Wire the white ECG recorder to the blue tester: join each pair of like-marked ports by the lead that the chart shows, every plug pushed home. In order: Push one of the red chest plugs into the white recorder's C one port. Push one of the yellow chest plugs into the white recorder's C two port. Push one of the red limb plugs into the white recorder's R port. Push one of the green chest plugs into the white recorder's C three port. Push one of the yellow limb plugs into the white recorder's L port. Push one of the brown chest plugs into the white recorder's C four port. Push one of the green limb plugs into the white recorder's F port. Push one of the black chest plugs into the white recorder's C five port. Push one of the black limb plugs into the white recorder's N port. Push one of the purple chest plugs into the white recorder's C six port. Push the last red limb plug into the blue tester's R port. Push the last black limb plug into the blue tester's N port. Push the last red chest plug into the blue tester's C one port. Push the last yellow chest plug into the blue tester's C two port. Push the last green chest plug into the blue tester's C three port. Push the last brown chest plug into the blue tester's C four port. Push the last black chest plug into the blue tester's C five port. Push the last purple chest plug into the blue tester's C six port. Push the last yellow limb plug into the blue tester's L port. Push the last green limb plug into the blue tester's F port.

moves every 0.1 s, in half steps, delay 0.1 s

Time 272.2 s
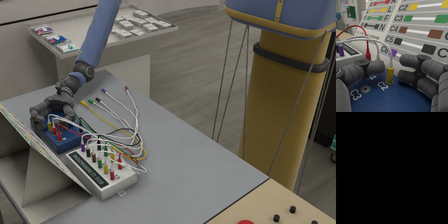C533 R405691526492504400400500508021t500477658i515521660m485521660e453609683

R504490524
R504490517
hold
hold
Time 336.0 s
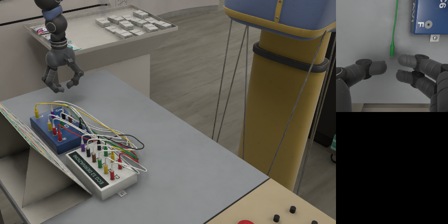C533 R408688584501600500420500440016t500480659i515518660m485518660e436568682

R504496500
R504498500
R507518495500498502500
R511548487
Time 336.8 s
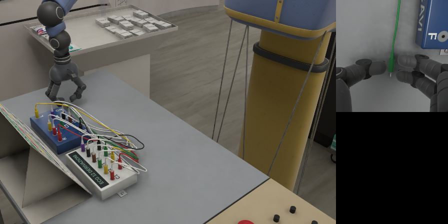C533 R411706580501600500421501439016t500480659i515518660m485518660e436577676

R504524498
R504506500
hold
Rm500501501
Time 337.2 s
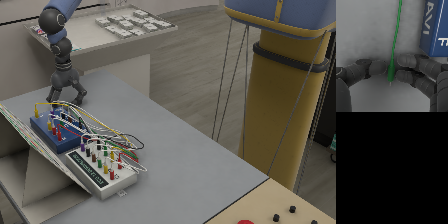C533 R411709580500600500421500439015t500480658i515518660m485518659e436578675

Rt500501501i500499501m500499501
Rt500505501i500496501m500496501
hold
Ri500495500m500495500
Rt500503500i500495500m500495500
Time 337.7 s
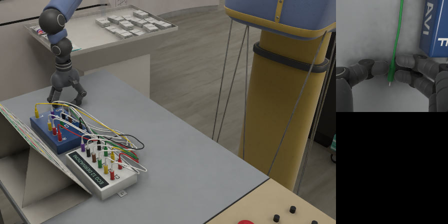C533 R411709580500600500421500439007t500485658i515514660m485514660e436578675

Rt500498500i500495500m500500501
Rt500499500i500499500m500499500
Rt500507496i500495497m500494497
Rt500514492i500490494m500489494
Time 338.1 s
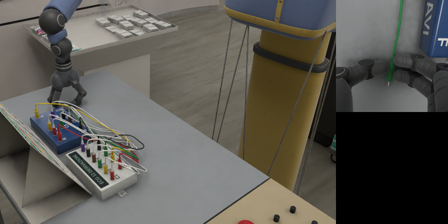C533 R411709580500600500421500439005t500484658i515512659m485512659e436578675

Rt500517490i500487493m500486493
hold
R504486502t500514492i500489494m500488494
R504466500t500512494i500490496m500490496
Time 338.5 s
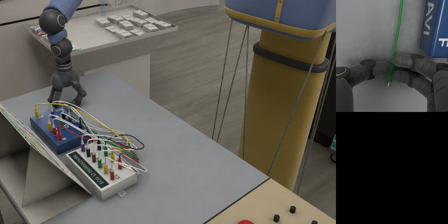C533 R411708580500600500421500439002t500487657i515511659m485512659e436578676

R504434496t500510495i500492496m500491496e493470507
R509406493t500508496i500493497m500493497
R504388482489508491500t500506497i500495498m500494498
R497384474472518477500t500503499i500497499m500496499
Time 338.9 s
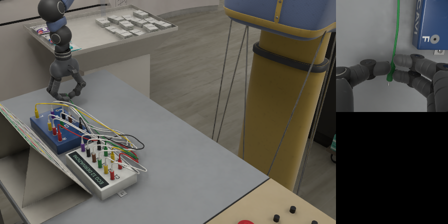C533 R411691578502600497419499441002t500487658i515511659m485512660e436571680

R487398469453528469500
R479418466441534466500
R477438468437534468500
R481454468434536471500t500504498
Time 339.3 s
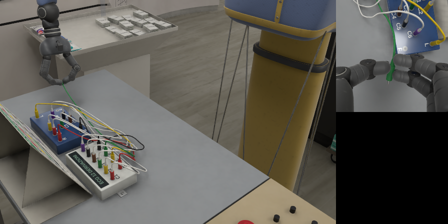C533 R408674570518589459408500460002t500486658i515511660m485512660e441563697

R487470471438536478500i500496499m500496498
R492482475441534486500
R496490476445532491500t500506497i500495498m500495498
R496498480446530493500e521508530
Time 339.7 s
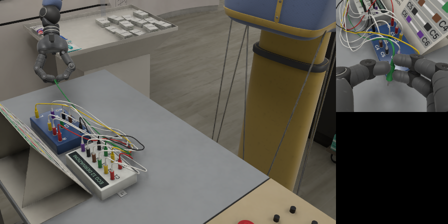C533 R405669563513564424401500483002t500486658i515511661m485512660e448561710

R498508484448528495500t500507497i500495497m500494497
R499516486450528497500
R501532490450528501500t500508495i500494496m500493496
R502550496447528503500
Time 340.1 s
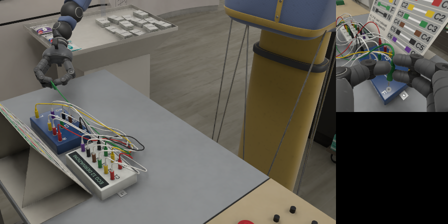C533 R404672559498534406400500502002t500487659i515511661m485512660e451569712

R506560499449524503500
R508556501457520506500t500509495i500492496m500491496
R506540503467516505500
R506520503
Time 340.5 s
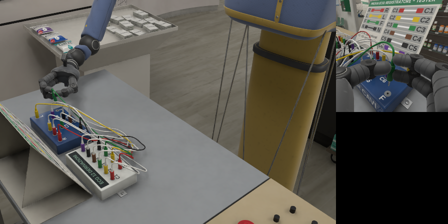C533 R404682559485506401401500515001t500487659i515510661m485512661e457592707

Rt500511494i500491495m500490495
R502498500498502502500
R502498500498502502500
Rt500512493i500490494m500489494
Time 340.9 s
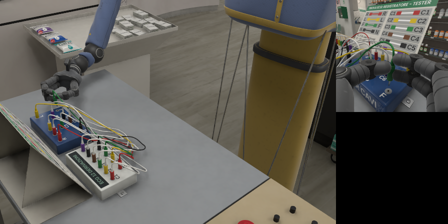C533 R404683559483503402401500517001t500487659i515510661m485512661e458595706

hold
R504500500t500513492i500489494m500488494e497504492
R506510501
R504516498t500514491i500488493m500487493
